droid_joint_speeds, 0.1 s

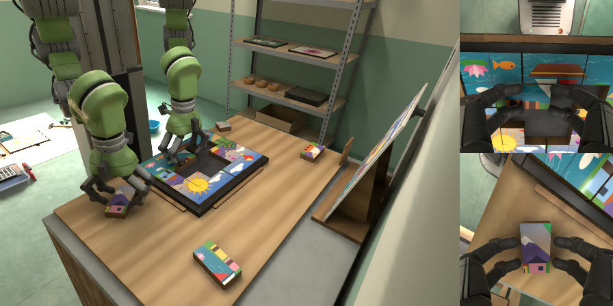R joints 15 -35 73 78 112 157 62, 396 -286 874, 0 0 -100, 83 56 0, 48, tips 18 -32 131, 18 32 130, -18 32 130, -18 -32 130. L joints -42 -15 73 55 61 -149 12, 388 -77 885, 0 0 -100, 1 100 0, 38, tips 18 27 130, 18 -27 130, -18 -26 130, -18 26 130. Torso joints 686. Base. Camera 858 -512 1323, -49 68 -55, 79 61 5

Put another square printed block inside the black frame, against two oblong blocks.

[0.00, 0.00, 0.00, 0.00, 0.00, 0.00, 0.00, 0.65, 0.000, 0.021, 0.000, 0.000, -0.027, 0.000, 0.000, -0.027, 0.000, 0.000, 0.027, 0.000, 0.00, 0.00, 0.00, 0.00, 0.00, 0.00, 0.00, 0.82, 0.000, 0.010, 0.000, 0.000, -0.014, 0.010, 0.000, -0.014, 0.005, 0.000, 0.015, -0.004, 0.000, 0.000, 0.000, 0.00]
